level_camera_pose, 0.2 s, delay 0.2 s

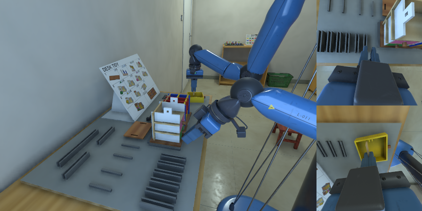R 202 368 1022, -1 100 0, 99 1 -12, 3. L 84 333 475, -59 77 27, 42 0 91, 12. Base. Camera 1267, -1 42 91, 100 4 0
R551592505499600500599501488003 L521583369441577527542500591012 B500500500

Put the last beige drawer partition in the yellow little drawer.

R553593505500600500599500488000
